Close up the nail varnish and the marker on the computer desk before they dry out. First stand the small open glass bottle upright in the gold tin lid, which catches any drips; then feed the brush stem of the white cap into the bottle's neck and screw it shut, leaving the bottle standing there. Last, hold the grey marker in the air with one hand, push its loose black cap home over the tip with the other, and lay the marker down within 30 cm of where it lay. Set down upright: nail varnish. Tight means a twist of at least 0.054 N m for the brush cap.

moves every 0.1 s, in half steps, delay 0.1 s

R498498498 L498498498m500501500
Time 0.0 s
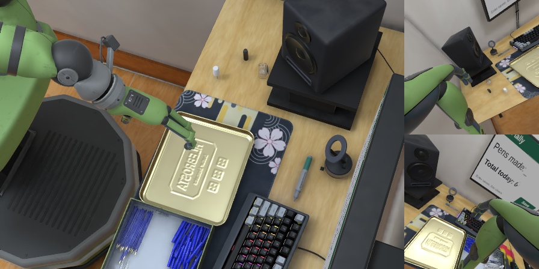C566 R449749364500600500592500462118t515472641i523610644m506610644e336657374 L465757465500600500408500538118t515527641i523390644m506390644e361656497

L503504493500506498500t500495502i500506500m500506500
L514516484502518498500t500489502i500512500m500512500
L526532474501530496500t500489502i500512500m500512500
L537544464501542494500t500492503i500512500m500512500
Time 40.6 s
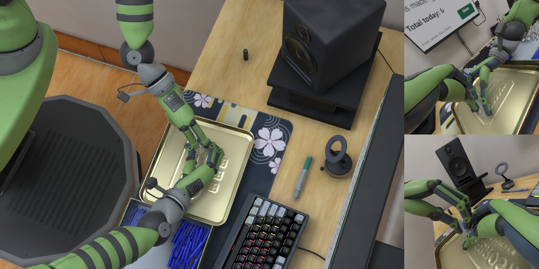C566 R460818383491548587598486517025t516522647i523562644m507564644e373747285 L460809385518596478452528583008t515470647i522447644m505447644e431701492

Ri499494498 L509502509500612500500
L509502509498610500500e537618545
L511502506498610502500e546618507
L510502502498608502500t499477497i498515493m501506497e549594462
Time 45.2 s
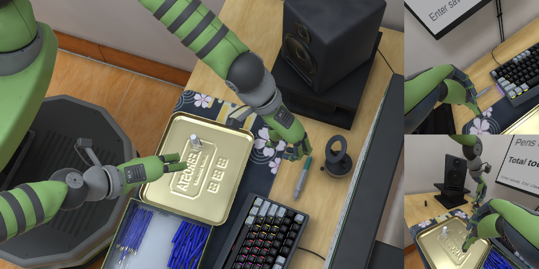C566 R444782357520594529597477509031t515518647i523564644m506564644e342687290 L514793368490599502410490543030t515482647i523436644m506437644e426697431

R475478496e480462527 L568610466
R486488498490502499500 L549598475502496498500
L528566486
hold
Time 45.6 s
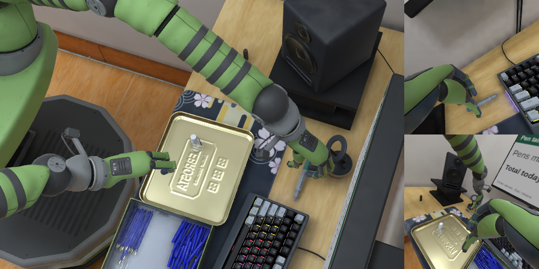C566 R441780356522595520597476509031t515518647i523564644m506564644e339682293 L523809362490599504408489538030t515482647i523436644m506437644e432716422

hold
hold
hold
hold
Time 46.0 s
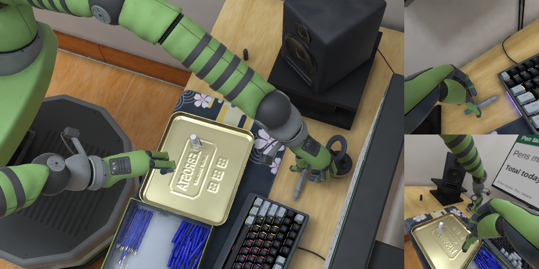C566 R441780356522596520597476509031t515518647i523564644m506564644e339681294 L524810362490599504408490538030t515482647i523436644m506437644e433717422

hold
hold
hold
L499498504
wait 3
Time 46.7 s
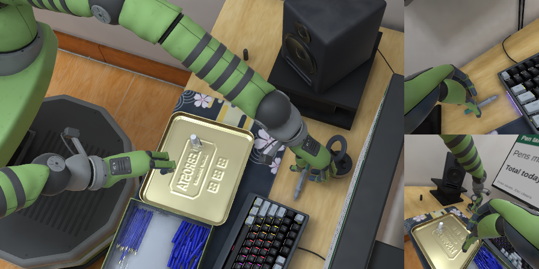C566 R441780356521596520597476509031t515518647i523564644m506564644e339681294 L524810362490599504408490538030t515482647i523436644m506437644e433717422

hold
L500510500t500501500i500501500
L500522500t500496500i500504499m500502499
L502534502t500499500i500502500m500502500
L502538502t500497500i500503499m500502499
L500538502t500491500i499506498m500504499
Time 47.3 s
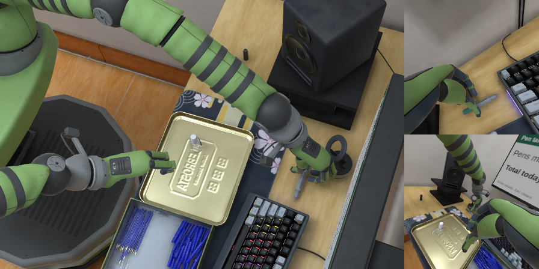C566 R441780356521596520597476509031t515518647i523564644m506564644e339681294 L524814362490599504408489538026t515480647i523439644m506438644e434720421

L500538500t500500499i500499500m500500501
L500530500m500499501
L500522502t500505500
L498514502
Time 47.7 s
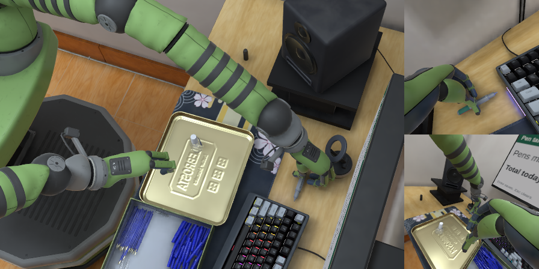C566 R441780356521596520597476509031t515518647i523564644m506564644e339681294 L525820362490599504408490538023t515477647i523439643m506439644e434724421

hold
hold
hold
L491506505
L487506506t500494500i500501500m500501500
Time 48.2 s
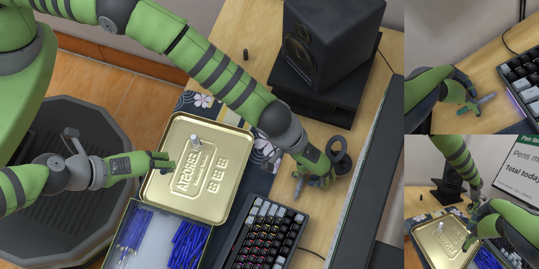C566 R441780356522596520597476509031t515518647i523564644m506564644e339681294 L525820362491600503408490538025t515480647i523440643m506440643e434724421

L483506507t500488500i499505499m500503499
L483506507t500485500i499508498m500505498
L485506506t501487500i499508498m500505499
L489504506t501488500i500506499m500505500
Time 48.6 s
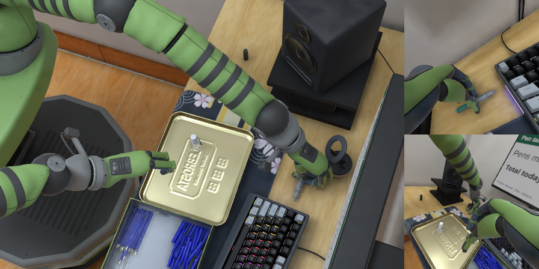C566 R441780356522596520597476509031t515518647i523564644m506564644e339681294 L523821363491600504408490538012t515471647i522445642m506443642e434721421

Li499506499m500505500
Lt501489499i499507498m500505499
Li499508498m500506498
hold
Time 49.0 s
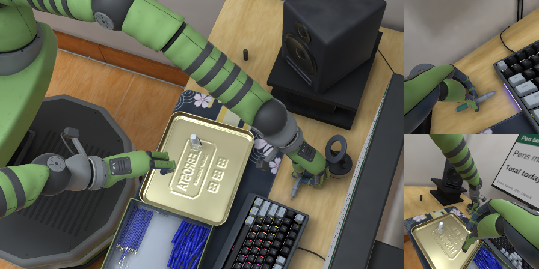C566 R441780356521596520597476509031t515518647i523564644m506564644e339681294 L522821363491599504408490538009t515469647i522446642m506444643e433721421

hold
hold
R512504527498502498500 L489484506
R526508553 L483460509
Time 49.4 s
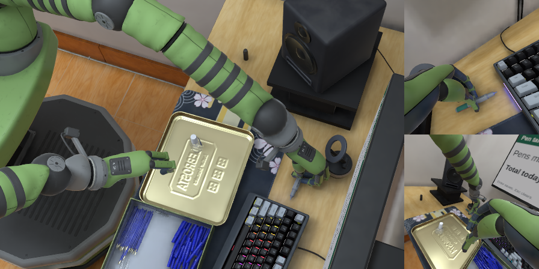C566 R442780356522596520597476509031t515518647i523564644m506564644e340682294 L522820363491599504408490538009t515470647i523447643m506445643e433720421

R546514590496506499500e592530531 L472414516498500498500
R559518613494508499500e614536550 L459376522493500495500
R568520630492508499500e629542566 L442352531489500492500
R571522637492508499500e631546580 L426350535484500488500
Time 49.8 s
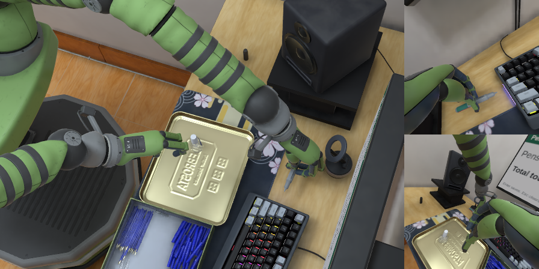C566 R451783372523596517597476506031t515518647i523564644m506564644e356687300 L517804366493600501408493538009t515470647i523447643m506445643e427703426

R571522639492508499500e627548592 L413356541482498487500
R571522639494508499500e618550602 L402368549482498487500
R571522637494508499500e609550611 L392384560482498487500
R571522637494508499500e598552619 L385404570482498487500
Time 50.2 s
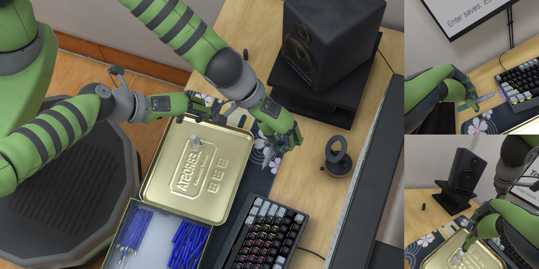C566 R463787394523597512597477503031t515518647i523564644m506564644e376694316 L503782373502600490407505538009t515470647i523447643m506445643e411678435

R573520637492508499500e589554626 L395436570484498488500
R573518637492508497500e580556632 L414466563487500492500
R573516637493508497500e571558637 L446488544493500495500t502487499
R573518637493510497500e561564643
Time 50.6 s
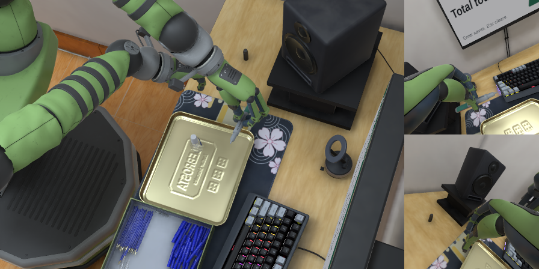C566 R475790416523597507597477500031t515518647i523564644m506564644e389703337 L488774383508598482408514536009t515470646i523447643m506445643e396665443

R573520637493510497500
R572524635493508497500
R567542626493508497500
R558562609494508499500
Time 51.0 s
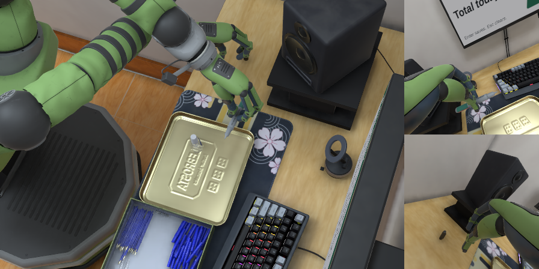C566 R487795438523597502597477496031t515518647i523564644m506564644e397714362 L487774384508598482408514536009t515470646i523447643m506445643e395665444

R539574573496508499500
R522568539
R508546511497504496500
hold
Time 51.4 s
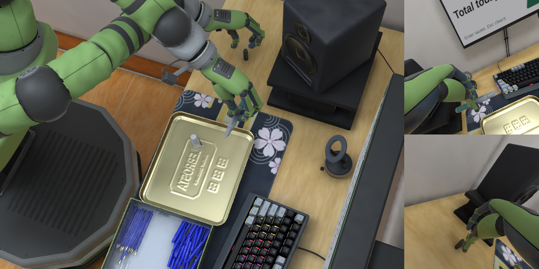C566 R492806447523597498597477493031t515518647i523564644m506564644e399726376 L487774384508598482408514536009t515470646i523447643m506445643e395665443

R500506500500500498500
hold
hold
R498498498
hold
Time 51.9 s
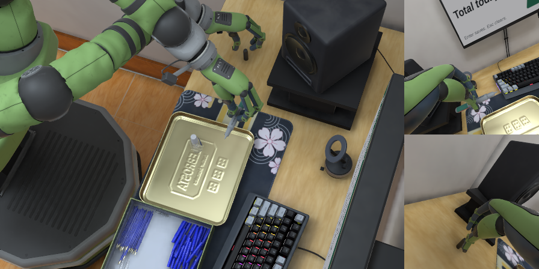C566 R492807447524597498597476493031t515518647i523564644m506564644e399727376 L487774384508598482408514536009t515470646i523447643m506445643e395665443

hold
L497496496
hold
hold
L495498497
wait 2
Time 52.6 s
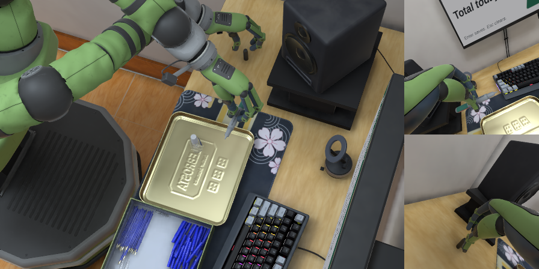C566 R492807447524597498597476493031t515518647i523564644m506564644e399726376 L487774383508598482408514536009t515470646i523447643m506445643e395665443

Li499508496m499506497
R498506500t500501500i500498499m500499499
R498522498t500505500i500496499m500497499
R498540498t500501500i500498500m500499500
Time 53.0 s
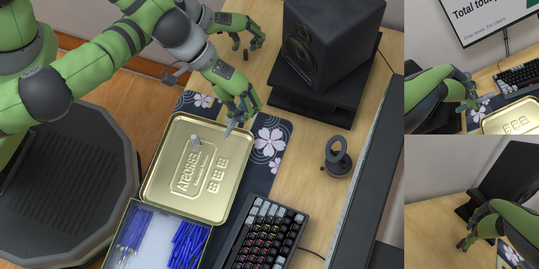C566 R492808447524597498597476493029t515519647i523563644m506563643e399727377 L487774383508598482408514536009t515471646i523447642m506446643e395665443

R498550498t500505500i500497499m500498499e507536503
R500544498t500499500i500501501m500500501
R500526498i500501500
Rm500501501
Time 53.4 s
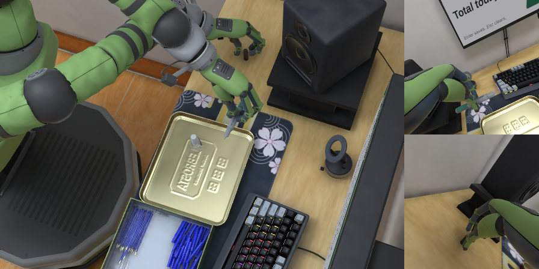C566 R492815447524597498597476493025t515522647i523561644m506562644e400732377 L487774383508598482408514536009t515471646i523447642m506446643e395665443

hold
Rt500504499i500495500m500494499
Rt500504500
Rt500505500
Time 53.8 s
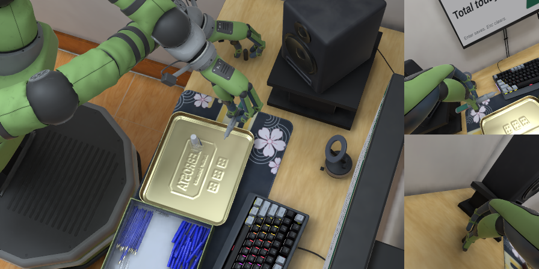C566 R492816447524597498597476493021t515523647i523559644m506559644e400732377 L487774383508598482408514536009t515471646i523447642m506446643e395665443

Rt500505500i500495500m500496500
Ri500495500m500496500
Rt500504499i500495500m500496500
Rt500499500i500498500m500495500
